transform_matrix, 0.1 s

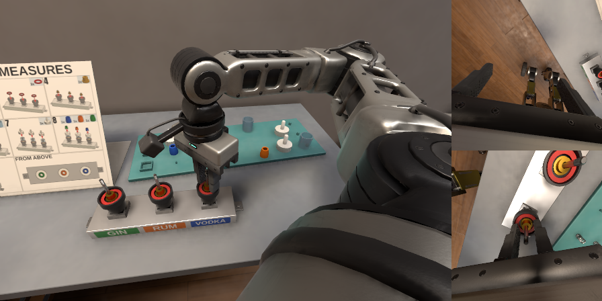R 300 -230 979, 0 0 -100, 100 3 0, 24. L 452 251 1178, 0 0 -100, 0 -100 0, 110. Base. Head -47 41. Camera 97 -62 1283, 51 -56 -65, -74 -68 0
right matrix: -0.025 1.000 -0.002 0.300 1.000 0.025 -0.001 -0.230 -0.001 -0.003 -1.000 0.979; gripper: 0.024
left matrix: 1.000 0.001 0.000 0.452 0.001 -1.000 -0.001 0.251 0.000 0.001 -1.000 1.178; gripper: 0.110
base: 0.000 0.000 0.000
head: -0.826 0.709

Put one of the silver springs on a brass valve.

right matrix: -0.025 1.000 -0.002 0.301 1.000 0.025 -0.001 -0.230 -0.001 -0.002 -1.000 1.008
